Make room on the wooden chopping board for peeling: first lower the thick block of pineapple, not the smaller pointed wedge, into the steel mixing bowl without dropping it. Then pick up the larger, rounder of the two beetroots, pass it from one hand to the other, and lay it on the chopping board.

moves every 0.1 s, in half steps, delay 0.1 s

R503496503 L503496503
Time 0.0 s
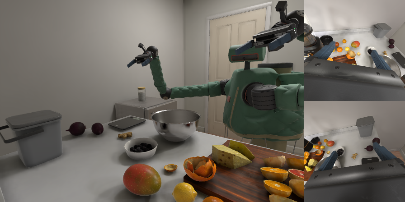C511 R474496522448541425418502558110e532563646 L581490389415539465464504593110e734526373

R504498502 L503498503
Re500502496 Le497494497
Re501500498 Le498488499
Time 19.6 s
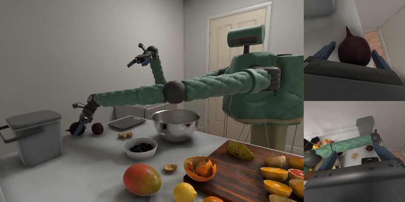C511 R474496522448541425418502558110e537555651 L382590486444580478463500593110e530528450

L504496502500500500494
L504496502
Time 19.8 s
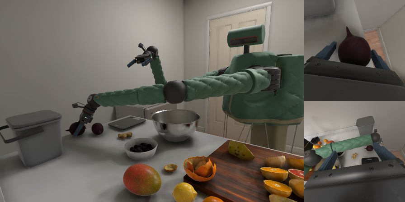C511 R474496522448541425418502558110e537555651 L382590486444580478463500593104e530528450

L504496502499500502494
hold
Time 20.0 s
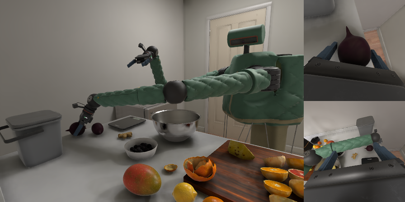C511 R474496522448541425418502558110e537555651 L382590486445580478463500593099e530528450

L504496500500500500494
hold
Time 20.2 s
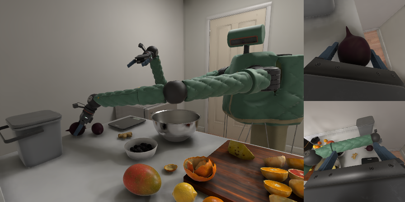C511 R474496522448541425418502558110e537555651 L382590486444580478463500593093e530528450

L504496500500500500494
hold
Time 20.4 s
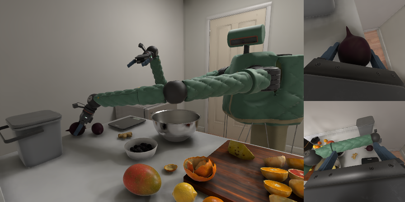C511 R474496522448541425418502558110e537555651 L382590486444580478463500593087e530528450

L504496502500500500494
hold
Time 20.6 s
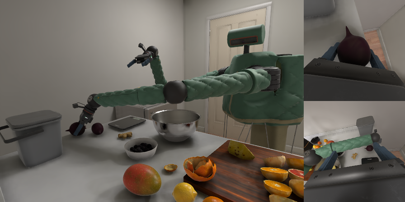C511 R474496522448541425418502558110e537555651 L382590486444580478463500593085e530528450

R503498499498496504500
R502502496499492508500
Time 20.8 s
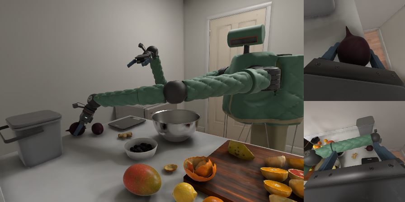C511 R474496522448541425418502558110e537555651 L382590486444580478463500593084e530528450

R499510491497484512500 L504484502
R500514485497478518500 L507462503504502502500
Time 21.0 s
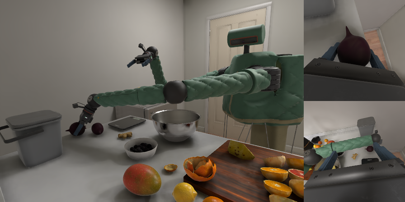C511 R474497521449540424417500555110e538556651 L382590486444580478463500593084e530529450

R501518483495472522500 L511430505507504505500e501480498
R504518480494470524500 L519402506508506506500e506466481
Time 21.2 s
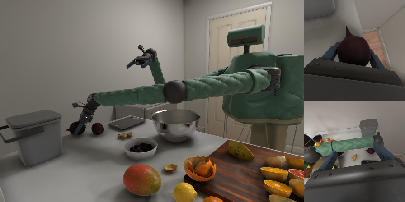C511 R473499520453536420413496549110e538559651 L382588486444580478463500593084e531528449

R504518480494470524500e506530490 L537392509511510509500e514466456
R504518480494470524500e509542484 L562402508516512509500e527476425
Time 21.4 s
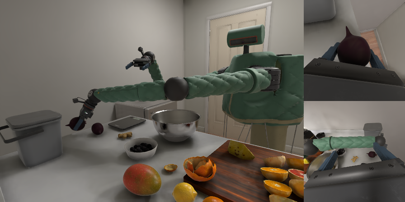C511 R473501518459531414409490540110e540563651 L383579486442579482465496594084e532522443

R501520481494468526500 L584416502519514512500e542486398
R502522479494468526500 L597440501521516511500e551502393
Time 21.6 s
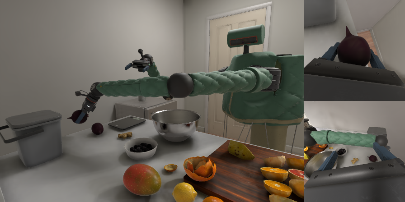C511 R473503516466527410406482530110e540566651 L389569487438578488469490595084e536518433

R499524482494470526500 L607450499521516511500e558508392
R501522483494470524500 L610456501521516511500e561510400
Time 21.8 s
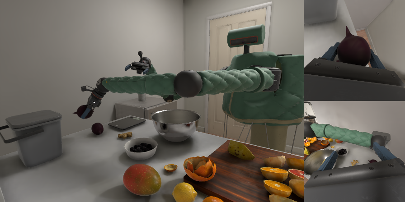C511 R473506514474522406405474520110e541571648 L398562487435576497475482595084e542516420

R502520484494470524500 L610456502521516513500
R502520486494468524500 L611452503521516513500
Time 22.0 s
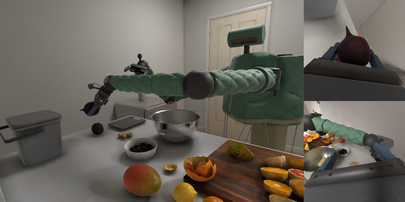C511 R473508512482518403406467511110e542575645 L409559487432573506481474595084e549516409

R504520486494470524500 L610454502521516511500
R504520486496470526500 L611454503521516511500
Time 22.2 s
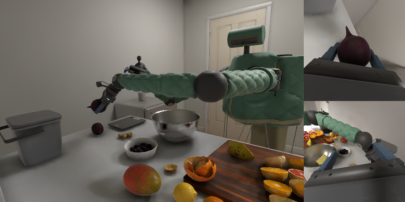C511 R473511510492516402409459501110e542578641 L420554487429569515487467594084e557517398

R507520483496470526500 L612456501519516512500e570514430
R506520485494468524500 L611452503521516513500e570512436
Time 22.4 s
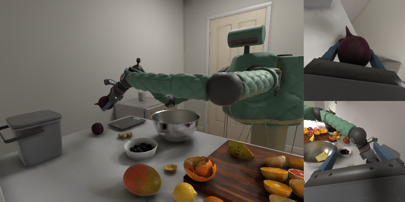C511 R473513508501513401413451492110e542580636 L431550487427564524494460591084e566519389

R506522485494468524500 L614452502521516513500e577514435
R506520485494470524500 L614452502521516511500e577518439
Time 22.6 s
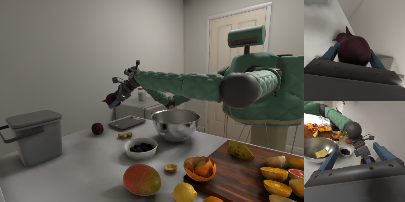C511 R473515506511512401419444484110e541582631 L442546487426559531500453589084e574519381

R511518485496470524500 L612454501521516513500e577516445
R511518485496470524500 L611454503521516513500e581512447
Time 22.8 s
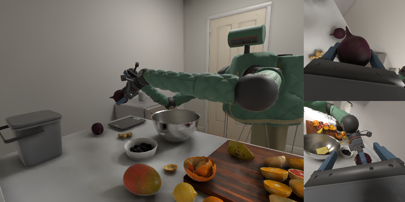C511 R474518505521512403426437476110e541582626 L454541487425553540507447585084e583520374

R513516484494470526500 L610454502519516512500
R516512483494470524500 L603456502520516510500
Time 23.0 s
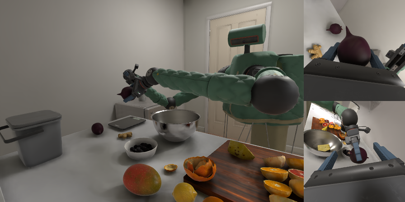C511 R475520503530513406435430470110e540582622 L465537486425547547514442580084e592521369

R520510482494470524500 L588462502516514509500
R523508481497470523500 L571470501512510507500
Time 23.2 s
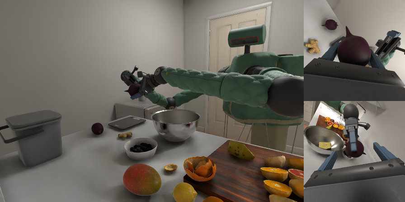C511 R475521501537513408442425466110e539581617 L473533486426542552519439577084e600522364

R520508484496476520500 L544478503508506506500
R515502491496482514500 L520488504
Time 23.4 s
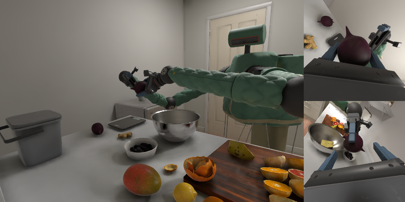C511 R478523499548516413455420461110e538579613 L483530486427536558525435572084e607522361

R510502498499488508500
R506498500
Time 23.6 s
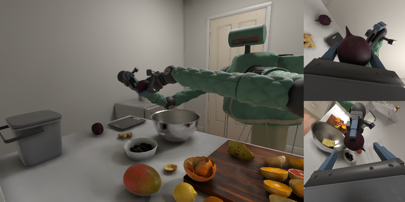C511 R479524497551517416461417460110e537578610 L485528486428534560526434570084e609523360

hold
hold
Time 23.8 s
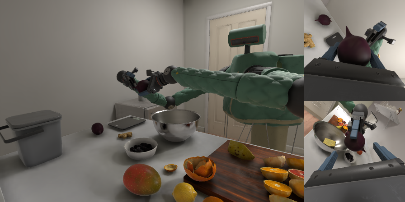C511 R480524497554518418465416458110e537577609 L485529486428534560526433570084e609523360

hold
hold
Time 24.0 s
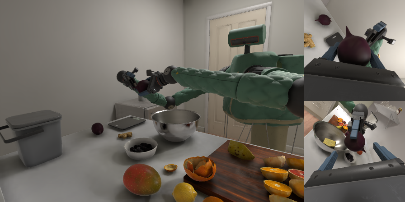C511 R480524497554518418465416458110e537577609 L485529486428534560526434570084e609523360

hold
R502494505 L502496505
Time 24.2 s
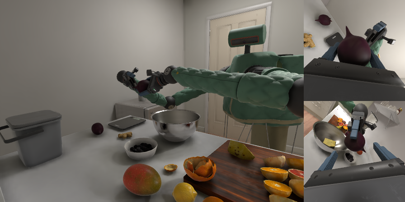C511 R480524497554518418465416458110e537577609 L485529486428534560526434570084e609523360

R504494506 L501496507
hold
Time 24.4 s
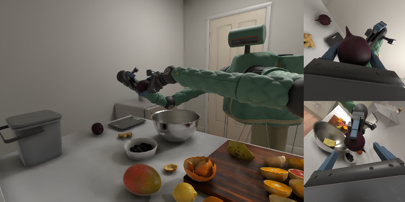C511 R480524497554518418465416458110e537577609 L485529486428534560526434570084e609523360

hold
hold
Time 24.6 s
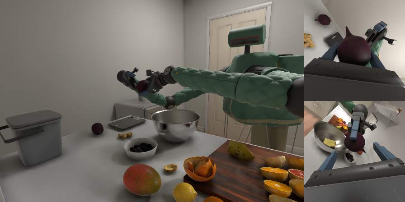C511 R480524497554518418465416458110e537577610 L485529487428534560526434570084e608523360

R512498486499500502500
R524502469499502502500
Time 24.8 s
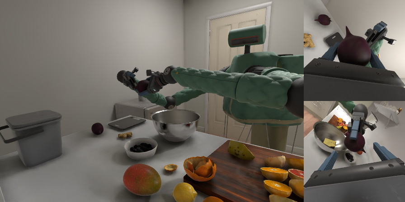C511 R480524497554518418465416458110e537577610 L485529487428534560526434570084e608523360

R533506451
R538510444
